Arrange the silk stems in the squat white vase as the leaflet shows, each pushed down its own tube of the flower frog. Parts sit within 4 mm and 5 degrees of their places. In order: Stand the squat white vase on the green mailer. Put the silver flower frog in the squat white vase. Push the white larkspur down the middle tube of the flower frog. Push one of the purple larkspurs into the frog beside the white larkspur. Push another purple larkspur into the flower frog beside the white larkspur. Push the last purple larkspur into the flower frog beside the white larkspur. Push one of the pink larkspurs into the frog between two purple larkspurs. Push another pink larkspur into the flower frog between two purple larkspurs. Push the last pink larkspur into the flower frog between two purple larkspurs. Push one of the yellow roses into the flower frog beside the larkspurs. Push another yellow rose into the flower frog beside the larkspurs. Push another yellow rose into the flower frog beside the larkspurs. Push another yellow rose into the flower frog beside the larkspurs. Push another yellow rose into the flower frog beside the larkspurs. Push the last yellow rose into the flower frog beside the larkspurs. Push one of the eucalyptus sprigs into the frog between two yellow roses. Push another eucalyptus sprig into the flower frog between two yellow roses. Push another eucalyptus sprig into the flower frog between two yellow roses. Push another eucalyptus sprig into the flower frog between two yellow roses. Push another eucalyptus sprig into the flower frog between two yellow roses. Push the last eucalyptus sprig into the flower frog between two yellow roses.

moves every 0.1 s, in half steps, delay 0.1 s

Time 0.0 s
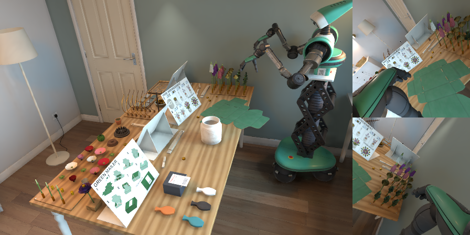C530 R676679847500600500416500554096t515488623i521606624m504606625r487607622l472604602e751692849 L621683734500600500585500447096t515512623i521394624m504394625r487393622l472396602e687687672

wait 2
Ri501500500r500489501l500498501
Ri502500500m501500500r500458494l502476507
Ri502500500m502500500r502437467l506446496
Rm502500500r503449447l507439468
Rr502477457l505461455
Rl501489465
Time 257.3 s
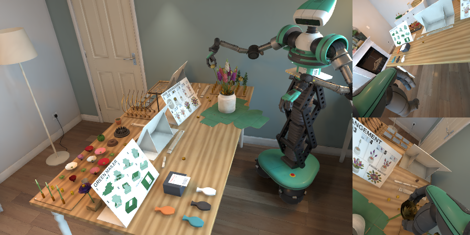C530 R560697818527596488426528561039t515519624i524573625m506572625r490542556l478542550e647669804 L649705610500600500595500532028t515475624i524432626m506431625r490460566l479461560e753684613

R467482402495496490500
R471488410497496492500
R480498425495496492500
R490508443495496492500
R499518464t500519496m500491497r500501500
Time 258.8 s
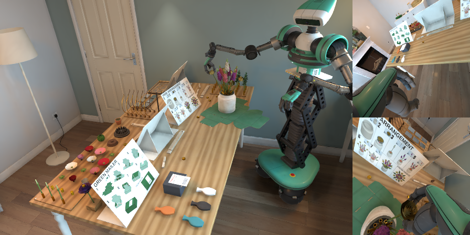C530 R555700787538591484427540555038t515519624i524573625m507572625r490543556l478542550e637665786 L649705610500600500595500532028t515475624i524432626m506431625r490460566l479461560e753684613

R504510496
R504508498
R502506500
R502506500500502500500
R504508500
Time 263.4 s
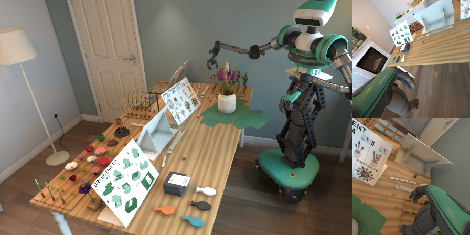C530 R566708837523596485430527567064t515507624i524586625m506586625r490540566l479539560e654672812 L649705610500600500595500532028t515475624i524432626m506431625r490460566l479461560e753684613

R542524601506508506500e541500543
R543522599507510508500
R547522599507510508500
R549522597509510507500
R551522596509510507500
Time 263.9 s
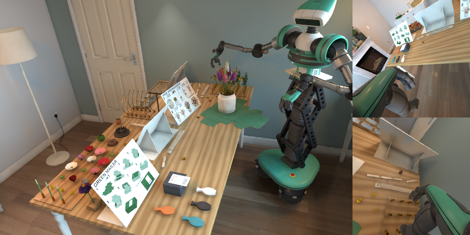C530 R577714865516598488435520573064t515507624i524586625m506586625r490540566l479539560e665672822 L649705610500600500595500532028t515475624i524432626m506431625r490460566l479461560e753685613

R553520596509510507500
R555522594509510507500
R557524592511510509500
R555526590511510509500
R552532584509510509500
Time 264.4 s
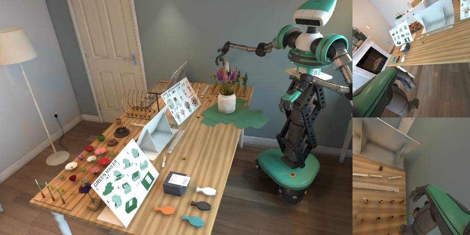C530 R589719888508599494440510579064t515507624i524586625m506586625r490540566l479539560e672673826 L649705610500600500595500532028t515475624i524432626m506431625r490460566l479461560e753684613

R548536575509510509500
R534536552509508507500
R520532527506506506500
R509520509504504504500
hold
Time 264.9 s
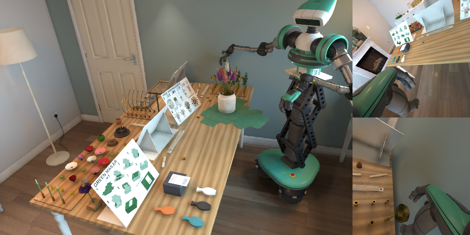C530 R599727906500600500445500584064t515507624i524586625m506586625r490540566l479539560e676673828 L649705610500600500595500532028t515475624i524432626m506431625r490460566l479461560e753685613

hold
hold
R498520496
R496538494t500503500i500497500m500497500
R496542496t500506500i500495500m500495500
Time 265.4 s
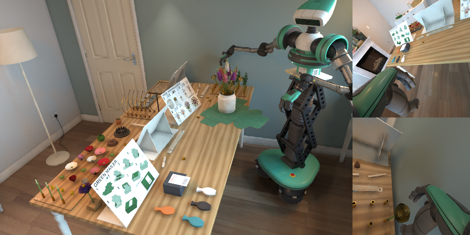C530 R600730906499600501446499584064t515507624i524586625m506586625r490540566l479539560e675673827 L649705610500600500595500532028t515475624i524432626m506431625r490460566l479461560e753684613

R498536498i500495500m500495500
R500522500t500505500i500495500m500495500
Rt500504500i500495500m500495500
Rt500504500i500495500m500495500
Rt500504500i500495500m500495500
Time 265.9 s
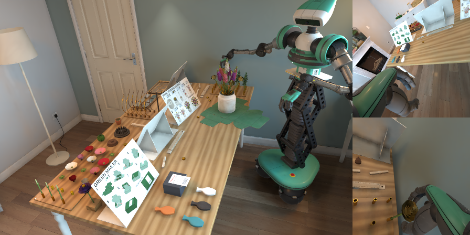C530 R599737906499600501446499584049t515515624i524578625m506578625r490540566l479539560e672673826 L649705610500600500595500532028t515475624i524432626m506431625r490460566l479461560e753684613

Rt500504500i500495500m500495500
Rt500504500i500495500m500495500
Rt500499500i500495500m500500499
Rt500506499i499498499m500497499r500500499l500500499
Rt501514498i499496499m500494498r500500497l500500498
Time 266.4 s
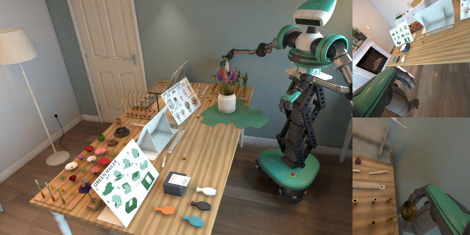C530 R599737906499600501446499584043t515516624i524573625m506574625r490540566l479539560e672673826 L649705610500600500595500532028t515475624i524432626m506431625r490460566l479461560e753684613

Rt502521496i499493499m500491498l501500497
R500496500i499492499r500500497
R500484500i499490498m499490497r500500497l501501497
R502468500m499489497
R502452500r500500497l500500498
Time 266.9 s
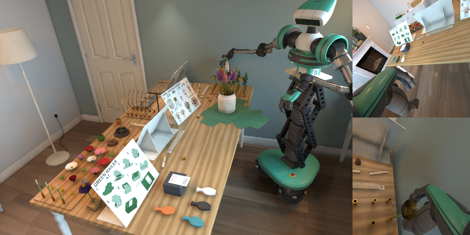C530 R599735906499600501446499584039t515519624i524573625m506573625r490540562l479539556e673673826 L649705610500600500595500532028t515475624i524432626m506431625r490460566l479461560e753684613

R502444502t501518496r500500497l500500498
R502450502
R500464500r500501497l500501498
R500480500
hold
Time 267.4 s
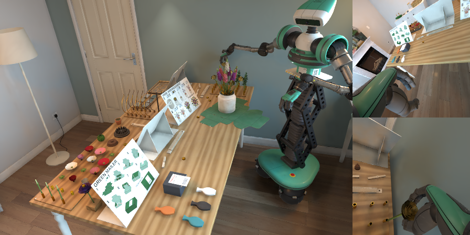C530 R599723905499600501446498584039t516519624i524572625m506573625r490541558l479540553e677673828 L649705610500600500595500532028t515475624i524432626m506431625r490460566l479461560e753684613

Rt500518496r500501499l500501499
hold
R498498496
R491488489502496498500r500501499l500501499
R482478475502490494500
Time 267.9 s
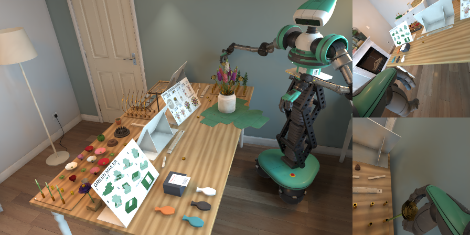C530 R599723905500600501446499584039t515519624i524572625m506573625r490542557l478541551e677673829 L649705610500600500595500532028t515475624i524432626m506431625r490460566l479461560e753684613

R464474453502486494500
R447476432502486494500
R440480418500488494500
R437482412500488496500
R435486409500488496500
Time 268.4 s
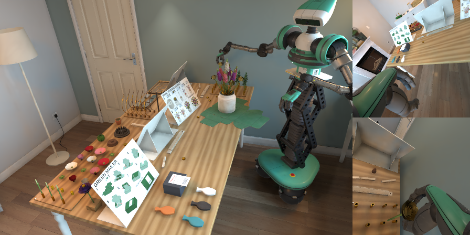C530 R586717886505600503436501576039t515519624i524572625m506573625r490542556l478542551e674675826 L649705610500600500595500532028t515475624i524432626m506431625r490460566l479461560e753684613

R437488410498488496500
R437486410498488496500
R437488408498488498500
R439488408498488498500
R441486408498488498500
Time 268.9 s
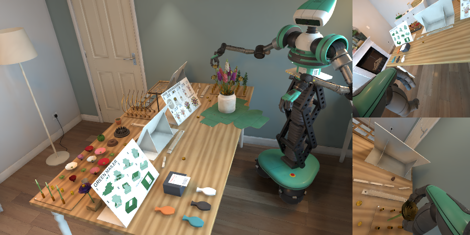C530 R569714861509600503428504569039t515519624i524572625m506573625r490542556l478542551e664676819 L649705610500600500595500532028t515475624i524432626m506431625r490460566l479461560e753684613

R441484408500488500500
R443486406500488500500
R445486406500488500500
R447484404498488500500
R451482401498488500500
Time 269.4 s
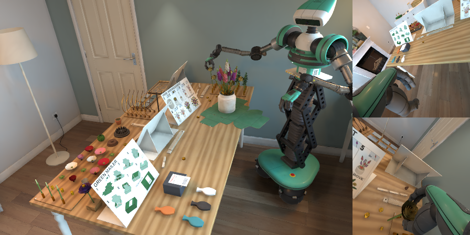C530 R554710835509600504421505561039t515519624i524572625m506573625r490542556l478542551e653675808 L649705610500600500595500532028t515475624i524432626m506431625r490460566l479461560e753684613

R455480401500488500500
R459480401502488500500
R464478398502488500500
R470476396502488498500
R476476395504488496500
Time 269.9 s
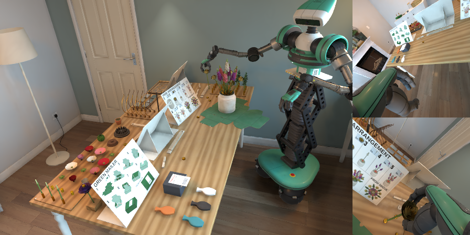C530 R545706810509599506415504553039t515519624i524572625m506573625r490542556l478542551e645673798 L649705610500600500595500532028t515475624i524432626m506431625r490460566l479461560e753684613

R484474395506488494500
R492472392505490492500
R504472393505490492500
R514472395507488489500
R522474396509488485500
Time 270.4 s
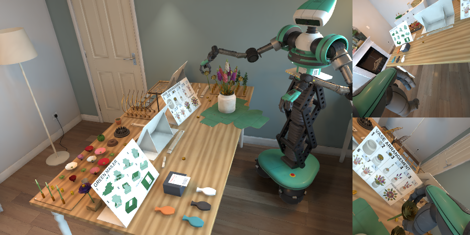C530 R543699782515598513411508544039t515519624i524572625m506573625r490542556l478542551e639669784 L649705610500600500595500532028t515475624i524432626m506431625r490460566l479461560e753684613

R530474397509490483500
R537480405509488483500
R540486417509488483500
R539498437507488481500e498496474
R537510455505488484500e501502488
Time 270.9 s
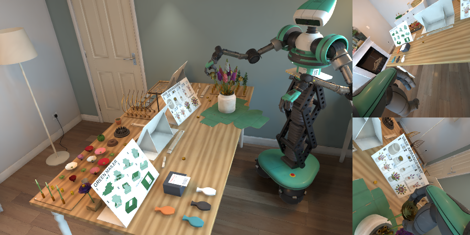C530 R554694755528593524408519534039t515519624i524572625m506573625r490542556l478542551e636667770 L649706609500600500595500532028t515475624i524432626m506431625r490460566l479461560e753684613

R527520480503492488500t500519496r499501500
R518524499499494492500
R511522507
R506516506
R502508504
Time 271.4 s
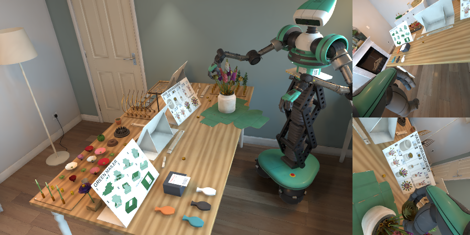C530 R559699753533591527408525530039t514519624i524572625m506573625r490543556l478542551e638671771 L649705610500600500595500532028t515475624i524432626m506431625r490460566l479461560e753684613

hold
R500500500
hold
R502500500502500500500
R502504500
R504508500
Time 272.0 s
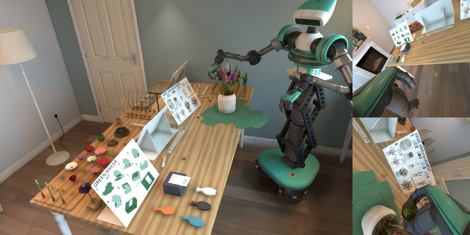C530 R559700754533590527408524530039t514519624i524572625m506573625r490543556l478542551e638671771 L649705610500600500595500532028t515475624i524432626m506431625r490460566l479461560e753684613

R504510502
R504508504
R502506504
R502506504
R502508502
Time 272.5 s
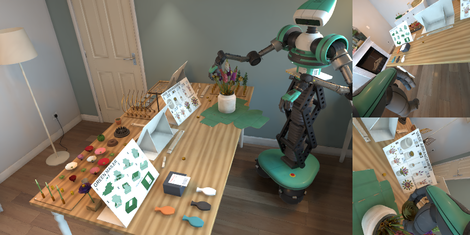C530 R560702754533590527408524530039t514519624i524572625m506573625r490543556l478542551e639673771 L649705610500600500595500532028t515475624i524432626m506431625r490460566l479461560e753684613

R504508502
R504506502
R504506504
R504508504
R504508504
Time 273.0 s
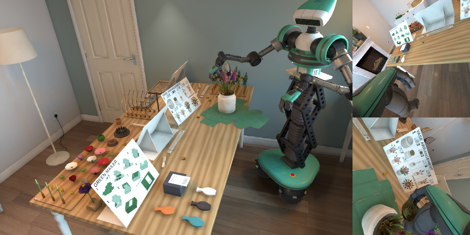C530 R561705755533590527408524530039t514519624i524572625m506573625r490543556l478542551e640674773 L649705610500600500595500532028t515475624i524432626m506431625r490460566l479461560e753684613

R504508502
R504510502
R502510504
R502508504
R504508504
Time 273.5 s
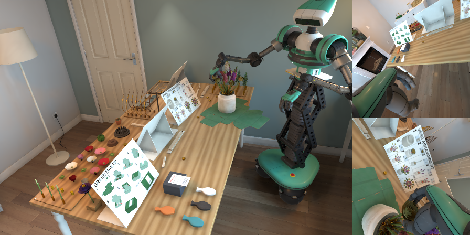C530 R562707756533590527408524530039t514519624i524572625m506573625r490543556l478542551e641676774 L649705610500600500595500532028t515475624i524432626m506431625r490460566l479461560e753684613

R504508504
R504508504t502518497
R504508504
R504510504
R504508502
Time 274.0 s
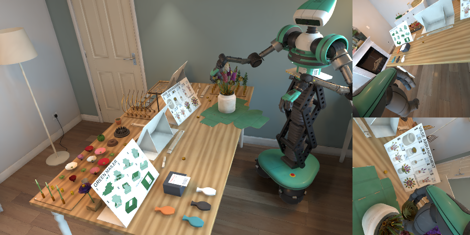C530 R563710757533590528408524530039t515519624i524572625m506573625r490543556l478542551e643678775 L649705610500600500595500532028t515475624i524432626m506431625r490460566l479461560e753684613

R502504502
hold
hold
R502504502t501514498i499494499m500492498
Rt500505500i500498500m500497500
Rt500499500i500501500m500501500
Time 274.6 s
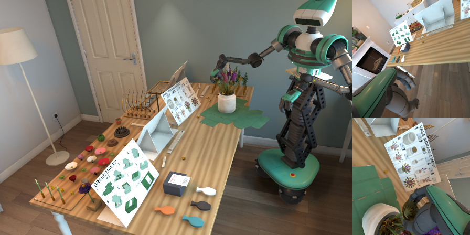C530 R563711757533590528408525530038t515520624i523571625m506572625r490543556l478542551e643678775 L649705610500600500595500532028t515475624i524432626m506431625r490460566l479461560e753684613

Rt500498500i500502500m500502500
Rt500497500i500503500m500502500
Rt500497500i500503500m500503500
Rt500494500i500507500m500506500r500499501l500499501
Ri500507500m500507500r500500503
Rr500499504l501498505
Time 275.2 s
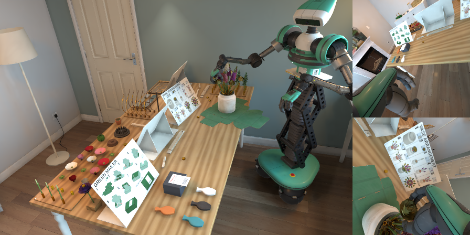C530 R563711757533590528408524530050t515514624i524578625m506578625r490542557l478541551e643678775 L649705610500600500595500532028t515475624i524432626m506431625r490460566l479461560e753684613

Ri500503500r501497505l501499503
Rr500498506l501499506
R496490496
R489472491r500501503l500499504
R481454487498500500500r500500502
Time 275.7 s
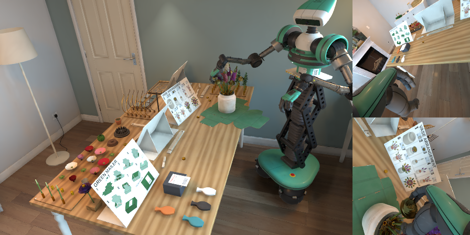C530 R563709756533590527408524530056t515511624i524582625m506582625r490540564l479540558e642677774 L649705610500600500595500532028t515475624i524432626m506431625r490460566l479461560e753684613

R475438484498500502500
R462440505495500508500t500496500i500504500m501504500
R447456542489498515500l501500500
R441480575487498517500
R447498590487498517500
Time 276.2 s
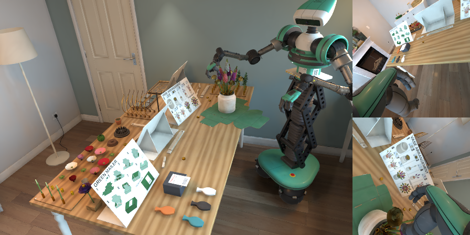C530 R554697758528593523407521529061t515509624i524585625m506585625r490540566l478539559e637669773 L649706609500600500595500532028t515475624i524432626m506431625r490460566l479461560e753684613

R457512599487498517500
R468520603487498517500
R480524604489498517500
R492528605491500515500
R508532604493500511500
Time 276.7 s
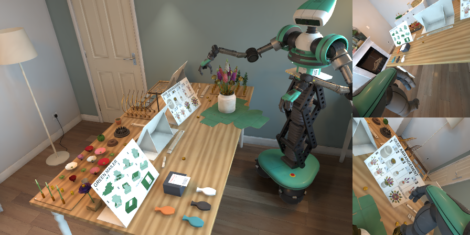C530 R542699783514598513404510525063t515508624i524586625m507586625r490540566l479539559e640670786 L649705610500600500595500532028t515475624i524432626m506431625r490460566l479461560e753684613

R522534601493500509500
R533536598492500507500
R543536595494500504500
R551534590496500504500
R557532588496500504500
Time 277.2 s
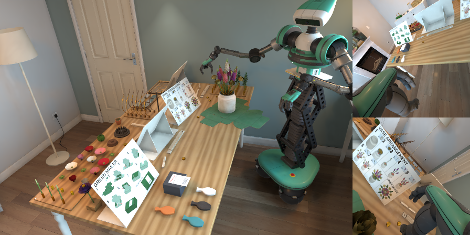C530 R548709810507600506403505524063t515508624i524586625m507586625r490540566l479539559e651677802 L649705610500600500595500532028t515475624i524432626m506431625r490460566l479461560e753684613

R561530586
R564530583498502500500e564510549
R568528579498502500500
R570524579498500500500
R572522579498500500500
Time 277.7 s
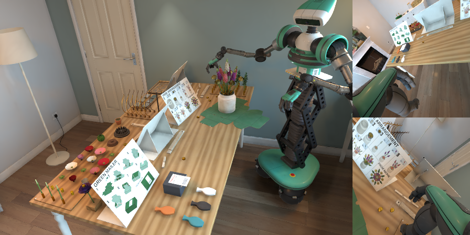C530 R566717835504600503403503524063t515508624i524586625m507586625r490540566l479539559e672682818 L649705610500600500595500532028t515475624i524432626m506431625r490460566l479461560e753684613

R574520579
R574518577498502500500
R574516577
R576514577
R576512575500502500500
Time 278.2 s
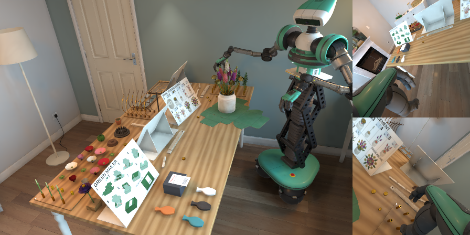C530 R584721854503600502403503524063t515508624i524586625m507586625r490540566l479539559e685684823 L649705610500600500595500532028t515475624i524432626m506431625r490460566l479461560e753684613

R576512575
R576510575500500502500
R573514571
R569516565500502502500
R554520550498502502500
